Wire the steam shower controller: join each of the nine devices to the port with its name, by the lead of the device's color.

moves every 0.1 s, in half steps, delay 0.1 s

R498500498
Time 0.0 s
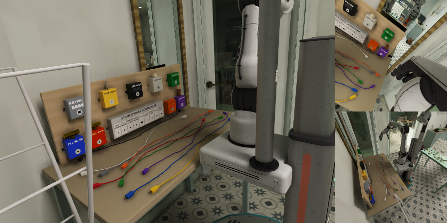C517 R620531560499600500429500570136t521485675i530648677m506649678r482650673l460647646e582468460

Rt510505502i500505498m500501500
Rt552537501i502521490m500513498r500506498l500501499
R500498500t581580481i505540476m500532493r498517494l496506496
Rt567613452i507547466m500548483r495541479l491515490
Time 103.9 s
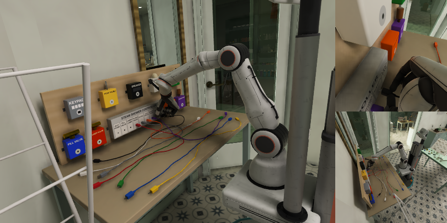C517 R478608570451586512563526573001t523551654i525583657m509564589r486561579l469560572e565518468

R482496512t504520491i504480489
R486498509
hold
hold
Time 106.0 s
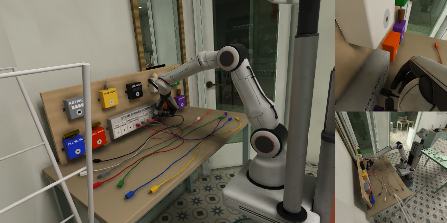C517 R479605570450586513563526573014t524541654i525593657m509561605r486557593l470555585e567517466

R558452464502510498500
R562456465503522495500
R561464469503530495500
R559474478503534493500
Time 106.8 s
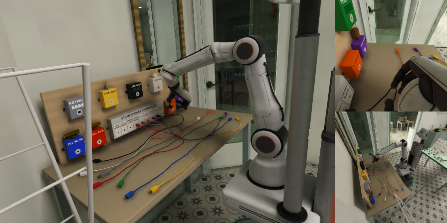C517 R506592561466588534589518543016t524540654i525594657m509561605r486557593l470555585e577512456

R560496506500536492500
R559500510500536492500
R558504515500534490500
R557512521500536490500
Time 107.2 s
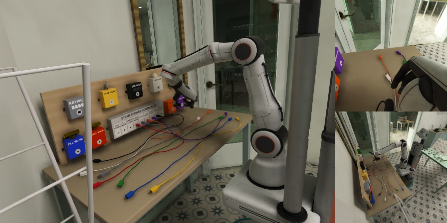C517 R519592563480589541597513519016t524540654i525594657m509561605r486557593l470555585e575513458

R554516526500536492500
R553522528500536492500
R549526531500536490500
R541532532498536490500
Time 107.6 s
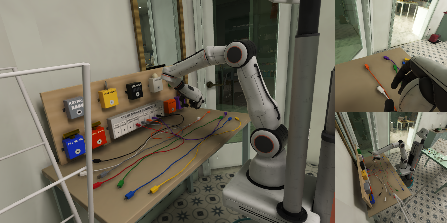C517 R531597569497590544599507493016t524540654i525594657m509561605r486557593l470555585e570516466

R533540534498534492500
R523554534498532492500
R517564531498530492500
R508562519499518496500
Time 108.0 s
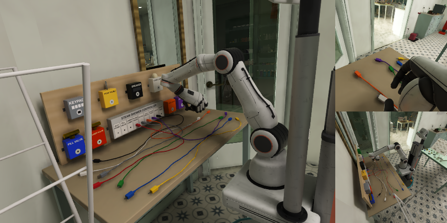C517 R537608576513591541595501468016t524540654i525594657m509561605r486557593l470555585e561525480

R504548507500508500500
R500522500
R500506500
hold
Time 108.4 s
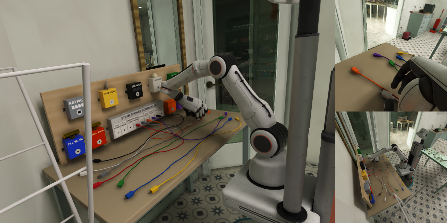C517 R537615577515590540593501465016t524540654i525594657m509561605r486557593l470555585e559528483

hold
hold
hold
R500498498
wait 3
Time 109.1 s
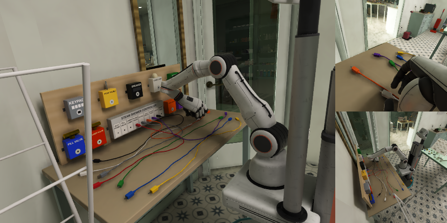C517 R537615577514591540594501465016t524540654i525594657m509561605r486557593l470555585e559528483

R508510500
R513520504502498500500
R513524504
R504520501500498500500
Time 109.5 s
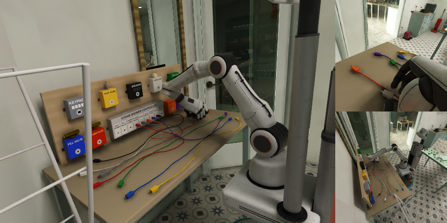C517 R539618578514590541594501466016t524540654i525594657m509561605r486557593l470555585e559528484

R493512504
R481504506
R477500507
R479498506
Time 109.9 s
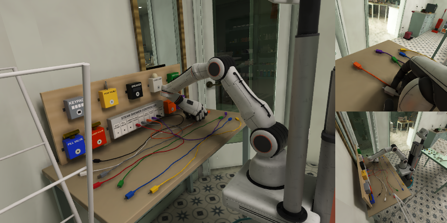C517 R536620579514590540594500466016t524540654i525594657m509561605r486557593l470555585e556530486

R486492501
R493488495
hold
hold
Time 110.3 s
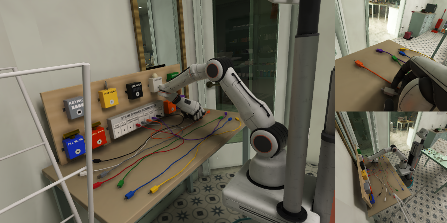C517 R533619579514590541594501466016t524540654i525594657m509561605r486557593l470555585e555531486

R502498498
hold
hold
hold
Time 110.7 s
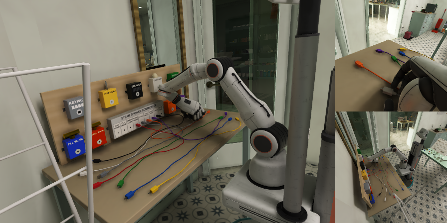C517 R533619579514590541594501466016t524540654i525594657m509561605r486557593l470555585e556531485

R509502496500494500500t500502500i500499500
R517504493500488500500t500506499i500496499m500500499r500500499l500500499
R515510493500488500500t500504500i500498500m500501500r500500501l500500499
R507516494500492500500t500502500i500498499r499500500
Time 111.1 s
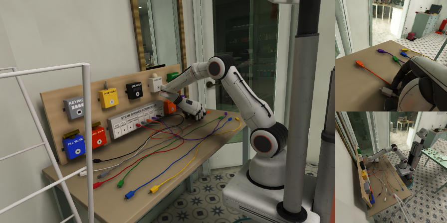C517 R535620578511590542596501472010t524545654i525591656m509562605r486557593l470555584e558528483

Rt501506498i501493497m500500497r500500497l500501497
R502504498t501512495i502487495m500499495r500500496l501500496
Rt501512495i502488495r500500496l501501496
Rt499493503i499505504m499500503r500500503l500500503
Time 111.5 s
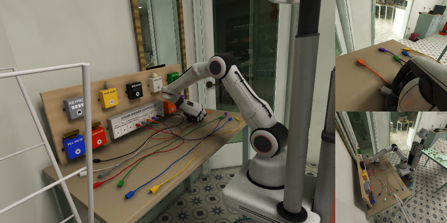C517 R536622578511590542596500474000t525552651i526584653m509561600r486557589l470556580e558528483

Rt499491504i498506505m500500503r500500503l500500503
Rt499496502i499503503m500501504r500500503l500499503
R502502502t501507498i501496500m500501499r500501498l500500499
R505502503t502514495i502491497m500500496r500500496l501501496
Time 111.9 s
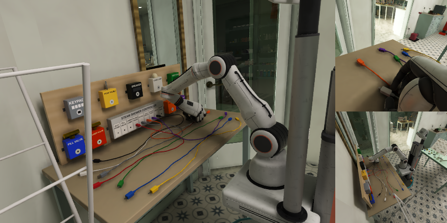C517 R535621578511590542596500474004t524548654i526585655m509562604r486557592l470556583e558528483

Rt502514495i502489496r500500496
Rm500500495r500500496l501501496
Rm500500496r500500496l501501497
Rt501511495i501490496m500500496r500501496l500501497
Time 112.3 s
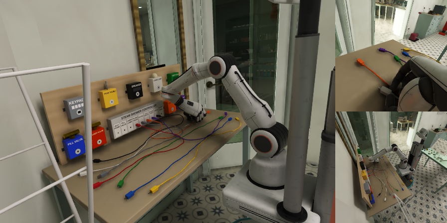C517 R536621578511590542596500474000t525552653i526583654m509562597r486557587l470557578e558528483

Rm500500496r500501496l500501497
R502498500t501511495m500500496r499501496l500501497
R502484498i502489496m500500496r499501496l500501497
R498466492500498500500
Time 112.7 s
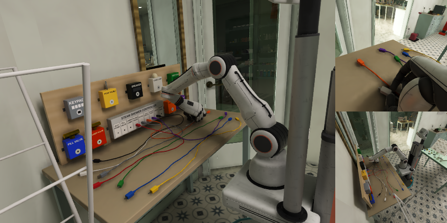C517 R536621578511590541596500474000t524552654i526582655m509562592r486558581l469559574e558528483

R489446478500494500500t502512495m500501497r500502498l500501498
R479440457500488498500
R463446440499478496500m500502499r500502499
R450456426498470492500
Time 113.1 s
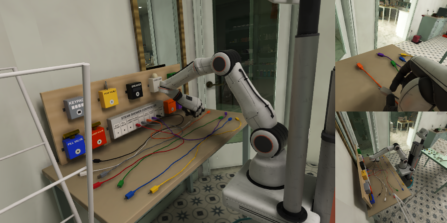C517 R531609570508590542599499483000t525552654i526582656m509563589r486560580l469560572e561522474

R441468422500468492500
R437476423500468492500
R434484426500468492500
R432486426500468492500
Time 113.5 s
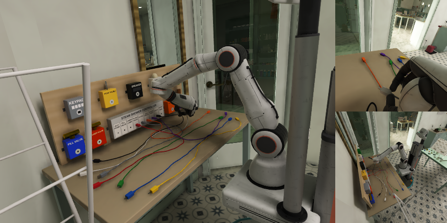C517 R517604554503590544599492508000t525552654i526582656m509564589r486561579l469560572e563518463

R430490426501466494500
R429492431501466494500
R427496433501468494500
R423498434501466494500
